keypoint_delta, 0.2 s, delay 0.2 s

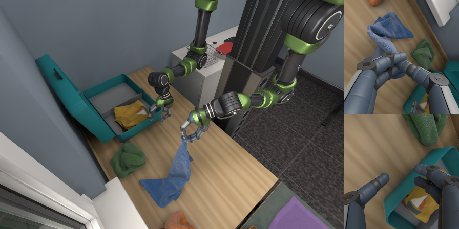R -56 770 610, -34 91 -25, -93 -36 -7, 40, tips 0 -29 145, 12 28 146, -12 28 147. L 81 652 410, -43 84 -33, -90 -40 16, 0, tips 0 0 140, 12 0 143, -12 -3 144. Base. Camera 942, 3 77 64, 100 -3 0

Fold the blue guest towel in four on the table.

R500500500t500501500i500500500m500500500 L484461516477475484475478480t500481488i500517490m500519489 B500500500
